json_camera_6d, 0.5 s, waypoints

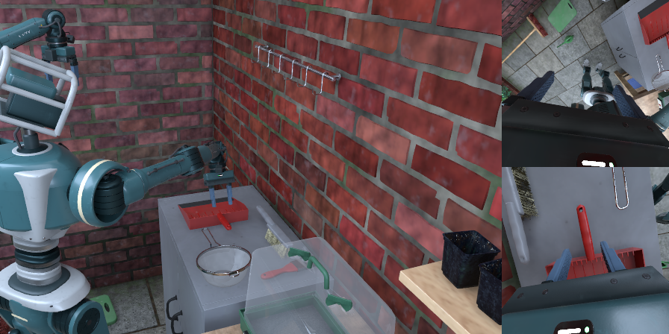R -111 138 1735, 13 99 2, -93 13 -35, 55. L -662 -303 1580, -3 91 41, 91 19 -36, 110. Camera 1844, 3 -91 -41
{"right": {"position": [-0.111, 0.138, 1.735], "rotation": [0.350, -0.021, -0.936, -0.928, 0.126, -0.350], "gripper": 0.055}, "left": {"position": [-0.662, -0.303, 1.580], "rotation": [0.403, -0.361, 0.841, 0.915, 0.187, -0.358], "gripper": 0.110}}

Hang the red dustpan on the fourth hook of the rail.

{"right": {"position": [-0.107, 0.215, 1.746], "rotation": [0.351, -0.025, -0.936, -0.928, 0.123, -0.351], "gripper": 0.055}, "left": {"position": [-0.662, -0.303, 1.580], "rotation": [0.403, -0.361, 0.841, 0.915, 0.187, -0.358], "gripper": 0.110}}
